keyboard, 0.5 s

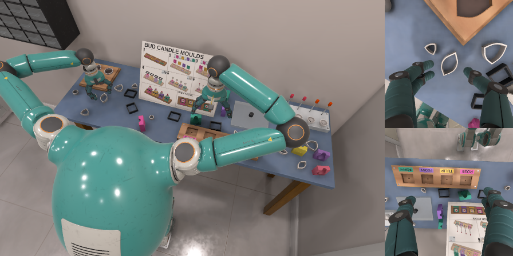R 96 718 557, 0 100 0, -98 0 18, 126, tips 0 -75 146, 12 74 147, -12 74 147. L -443 885 795, 1 100 0, 88 -1 48, 57, tips 0 37 146, 12 -36 147, -12 -36 146. Base. Camera 929, 2 83 56, 100 -3 0

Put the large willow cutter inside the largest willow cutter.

L> d2 f21 w2 x14 thumb 0 -8 0 index 0 9 0 middle 0 8 0
